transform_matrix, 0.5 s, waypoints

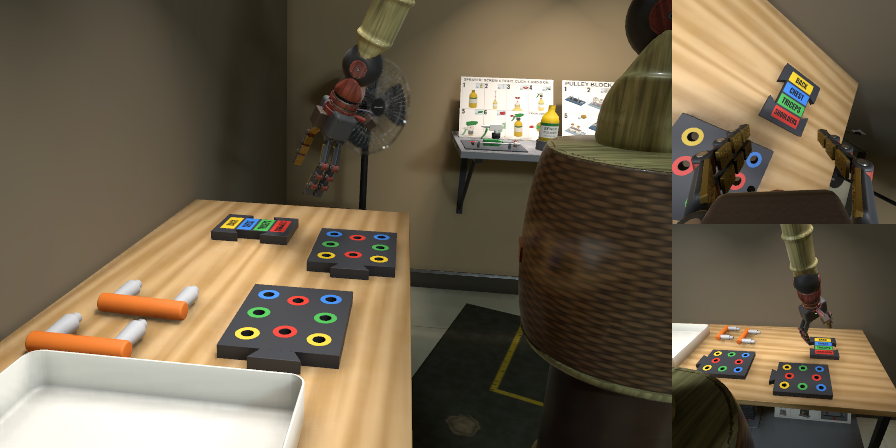R 660 -215 162, 46 -15 -87, 55 -72 41, 103. Base. Camera 278 953 444, 24 -92 -31, -96 -27 3
matrix: 0.692 0.553 0.464 0.660 0.675 -0.723 -0.146 -0.215 0.255 0.414 -0.874 0.162; gripper: 0.103
base: 0.000 0.000 0.000

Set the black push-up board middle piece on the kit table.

matrix: 0.930 0.164 0.330 0.752 0.169 -0.986 0.013 -0.257 0.328 0.043 -0.944 0.098
